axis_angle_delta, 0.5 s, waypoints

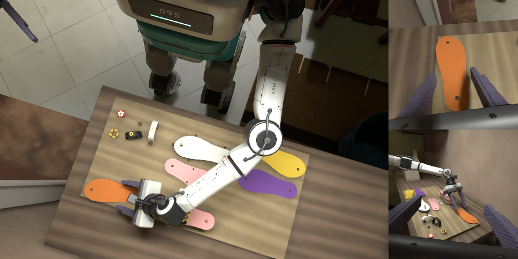R 327 -373 337, 52 84 -18, 84 -54 -10, 128. L 603 -44 64, 7 -67 -74, -99 -11 0, 69. Base. Camera 491 167 1072, -15 -5 -99, -29 96 -1

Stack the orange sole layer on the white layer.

right position: 0.0 0.0 0.0
left position: 0.0 0.1 -2.1; rotation: 0.12 -0.99 -0.07 0.2
base: 0.0 0.0 0.0
